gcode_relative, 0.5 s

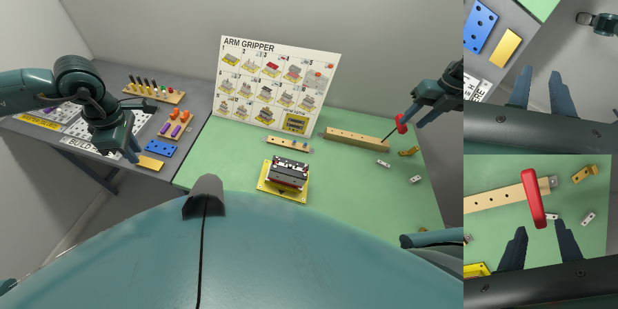R 440 -595 169, 0 0 -100, -42 -91 0, 37. L 399 211 182, 0 0 -100, -100 -1 0, 24. Base. Head -6 55. Camera 101 -8 567, 57 -6 -82, -11 -99 0

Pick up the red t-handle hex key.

T1 G91 G1 X25.1 Y-12.3 Z-27.5 A-0.3 B0.1 C-0.4 S36.9
